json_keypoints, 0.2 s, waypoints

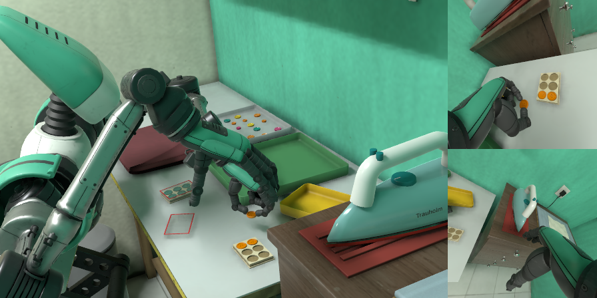R 451 -389 1081, 0 -1 -100, 100 0 0, 96, tips 15 -12 123, 21 106 124, 4 106 125, -13 107 122, -28 104 102. L 503 -79 848, -1 2 -100, -85 52 2, 8, tips 18 -30 106, 18 -63 108, 6 -44 67, -10 -41 60, -22 -40 54. Base. Camera 421 -1155 1505, 3 91 -41, 99 -9 -11
{"right": {"points": [450.3, -388.1, 1201.5, 392.7, -389.1, 1081.3, 508.7, -389.0, 1081.7], "thumb": [15.0, -12.0, 123.1], "index": [21.1, 105.6, 124.2], "middle": [4.0, 106.3, 125.3], "ring": [-12.5, 106.7, 121.6], "little": [-28.1, 104.4, 102.2]}, "left": {"points": [504.6, -81.6, 968.1, 491.0, -72.0, 848.4, 514.9, -86.7, 847.8], "thumb": [17.9, -30.1, 106.3], "index": [17.7, -62.8, 107.7], "middle": [6.4, -43.6, 67.4], "ring": [-9.6, -41.5, 60.0], "little": [-21.6, -40.3, 54.0]}, "base": [0.0, 0.0, 0.000]}

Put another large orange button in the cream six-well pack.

{"right": {"points": [450.1, -388.3, 1201.2, 392.5, -389.1, 1081.0, 508.5, -389.1, 1081.4]}, "left": {"points": [504.2, -128.8, 963.5, 495.0, -121.8, 843.6, 512.2, -132.0, 843.3], "thumb": [17.9, -33.1, 105.3], "index": [18.7, -58.3, 105.7], "middle": [6.4, -44.6, 65.9], "ring": [-9.6, -41.5, 58.7], "little": [-21.2, -40.1, 53.2]}, "base": [0.0, -0.2, 0.000]}
